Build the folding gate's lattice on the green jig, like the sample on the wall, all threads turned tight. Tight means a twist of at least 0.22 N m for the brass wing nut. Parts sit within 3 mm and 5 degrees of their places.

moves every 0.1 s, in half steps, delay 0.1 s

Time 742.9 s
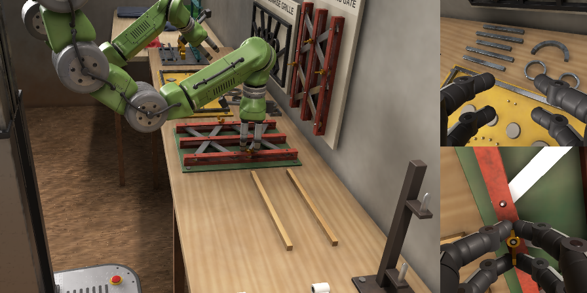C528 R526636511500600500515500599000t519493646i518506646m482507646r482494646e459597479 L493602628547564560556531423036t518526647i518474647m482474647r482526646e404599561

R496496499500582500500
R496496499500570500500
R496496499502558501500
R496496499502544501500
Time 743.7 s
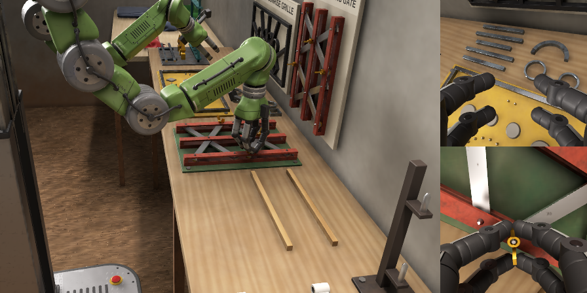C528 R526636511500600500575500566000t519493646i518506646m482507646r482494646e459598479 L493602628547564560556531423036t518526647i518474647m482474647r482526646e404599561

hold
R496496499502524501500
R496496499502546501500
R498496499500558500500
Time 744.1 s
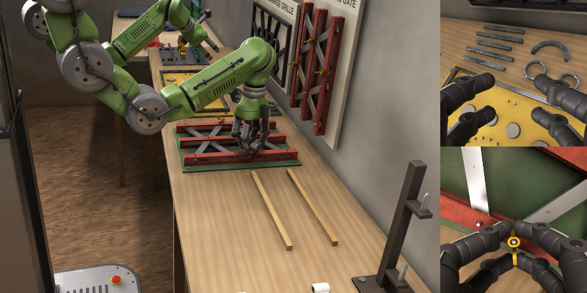C528 R526636511500600500582500558000t519493646i518506646m482507646r482494646e459598479 L493602628547564560556531423036t518526647i518474647m482474647r482526646e404599561

R498496499500558500500r500533477
R498496499500560500500
R498496499500556500500
R496496499500538500500
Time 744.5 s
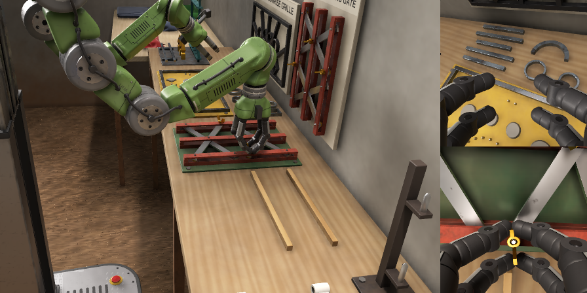C528 R526636511500600500598500521000t519492646i518505645m482508646r482495646e460599480 L493602628547564560556531423036t518526647i518474647m482474647r482526646e404599561

Ri500469480r500532479
hold
hold
R498496499500522500500
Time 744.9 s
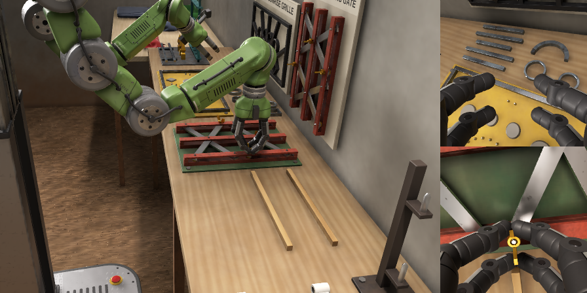C528 R525636511500600500599500511000t519492646i518505646m482508647r482495646e460599480 L493602628547564560556531423036t518526647i518474647m482474647r482526646e404599561

R498496499500540500500
R498496499500550500500
R498496499502548501500
R498496499502534501500
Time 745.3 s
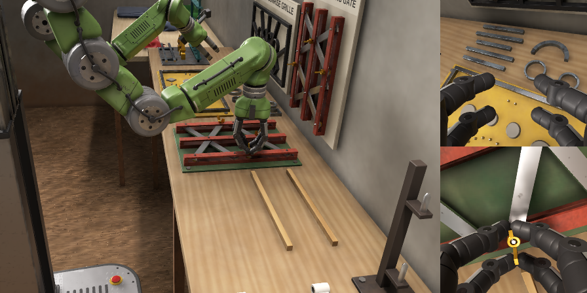C528 R525636511500600500598500482000t518491646i518504645m482509647r482496645e460600480 L493602628547564560556531423036t518526647i518474647m482474647r482526646e404599561

Rt500527483i500471481m500461474r500530480
hold
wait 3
R496494499
Rr500529481
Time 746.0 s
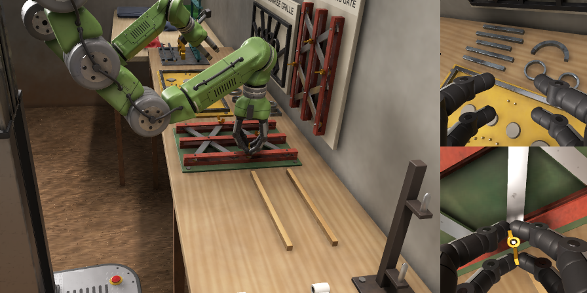C528 R525636511500600500597500477000t518491646i518504645m482510647r482497645e460600480 L493602628547564560556531423036t518526647i518474647m482474647r482526646e404599561

hold
hold
R498494499500502500500t501522488i500478487m500469482r500522487
R498494499500498500500t500508496i500492496m500488495r500508496
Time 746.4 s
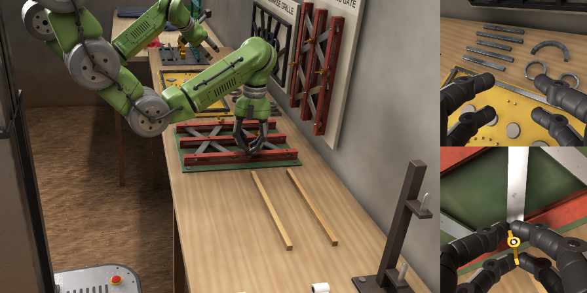C528 R525636511500600500597500477000t518491646i518504645m482510647r482496646e460600480 L494602628547564560556531423036t518526647i518474647m482474647r482526646e404599561

Rt500499500i500501500m500500501r500499500
R498494499501500498500t500499500m500501500
R497488497501500498500t500499500i500501500m500501500r500499500
R498480493t500499499i500502499m500502499r500499499
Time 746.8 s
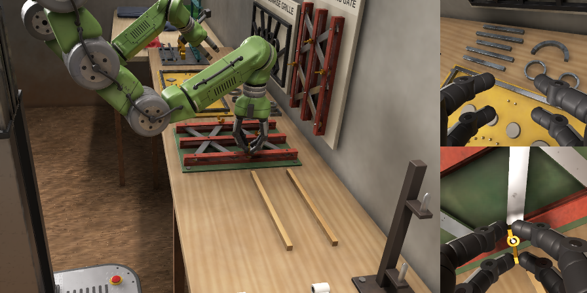C528 R526635511500600500598500478002t518488647i518506646m482512648r482494646e460599480 L493602628547564560556531423036t518526647i518474647m482474647r482526646e404599561

R502466482498500495500t500495500i500507500m500505499r500493500
R508454469496498488500t500489500i500514500m500510499r500485500
R513446449493496478500t500485501i500519501m500514500r500481501
R518442434488496473500t500483500i500520501m500516500r500480501
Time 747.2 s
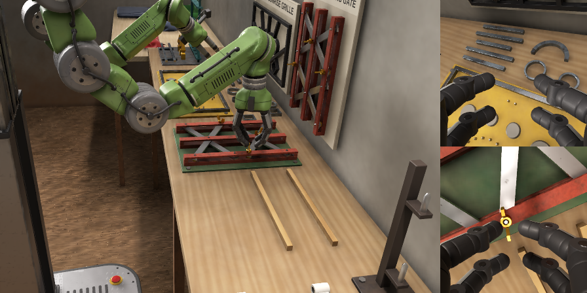C528 R528626505509600497598491480025t518477647i518518646m482521647r482482646e458597478 L493602628547564560556531423036t518526647i518474647m482474647r482526646e404599561

R523444421486496468500t500483500i500520501m500517500r500480501
R525450414484494465500t500483500i500518500m500517500r500482500
R526456410483494463500t501490500
R527458408484494461500t501496500
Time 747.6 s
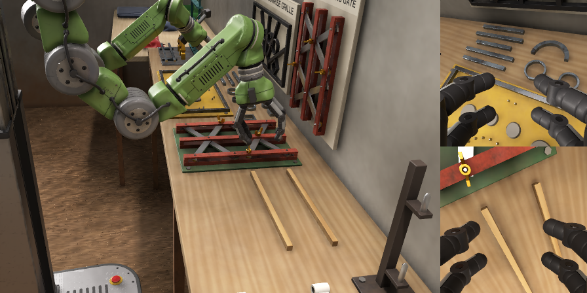C528 R533616488533594488593466486067t518457647i518540647m482540647r482460647e453600473 L493602628547564560556531423036t518526647i518474647m482474647r482526646e404599561

R527458408484494461500i500503500
R527460408481494462500r500498500
R526462410481496462500
R525464414483496463500
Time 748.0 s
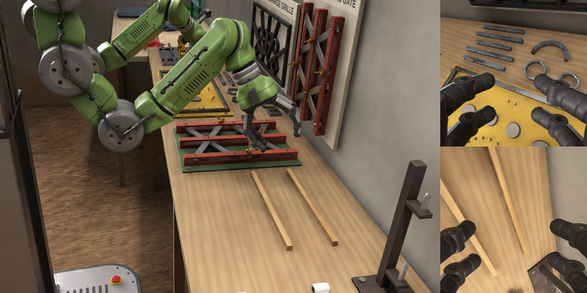C528 R540607469557580480581441495070t519457647i518543647m482543647r482457647e446605468 L493602628547564560556531423036t518526647i518474647m482474647r482526646e404599561

R523470426486498468500
R518476441488498475500
R512484460491498484500
R506490477493498489500
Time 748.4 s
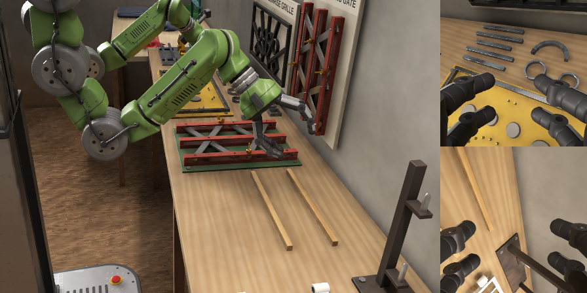C528 R544602457570567475570428502070t519457647i518543647m482543647r482457647e441607465 L493602628547564560556531423036t518526647i518474647m482474647r482526646e404599561

R501494490
hold
hold
hold
hold
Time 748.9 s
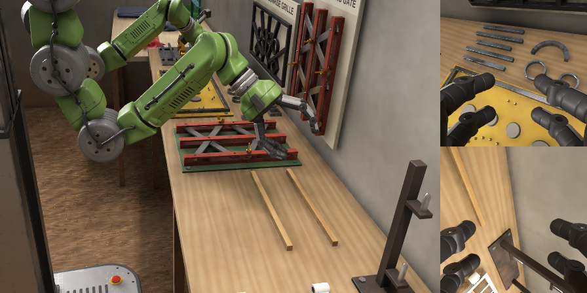C528 R545601455572564474567426504070t519457647i518543647m482543647r482457647e439608464 L493602628547564560556531423036t518526647i518474647m482474647r482526646e404599561

hold
R498502499
hold
hold
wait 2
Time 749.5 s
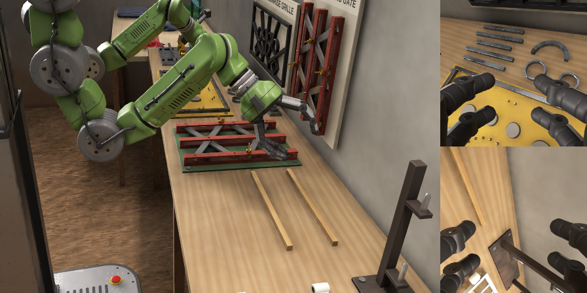C528 R545602455572564474567426504070t519457647i518543647m482543647r482457647e439608464 L493602628547564560556531423036t518526647i518474647m482474647r482526646e404599561

hold
hold
hold
hold
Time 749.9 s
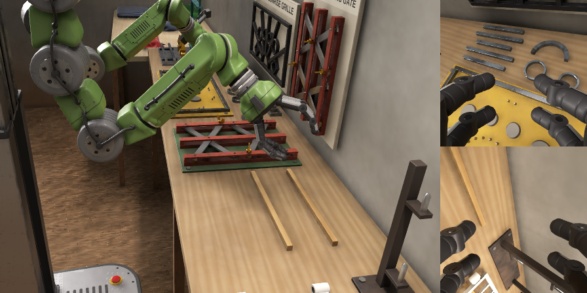C528 R545602455572564474567426504070t519457647i518543647m482543647r482457647e439608464 L493602628547564560556531423036t518526647i518474647m482474647r482526646e404599561

hold
hold
hold
hold
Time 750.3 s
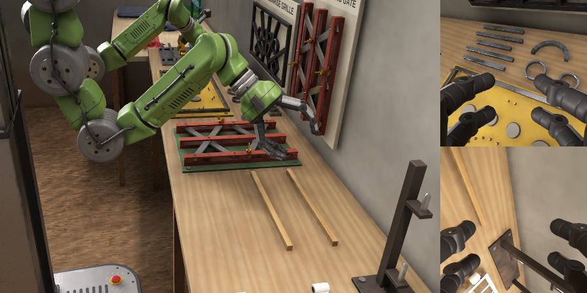C528 R545602455572564474567426504070t519457647i518543647m482543647r482457647e439608464 L493602628547564560556531423036t518526647i518474647m482474647r482526646e404599561

done
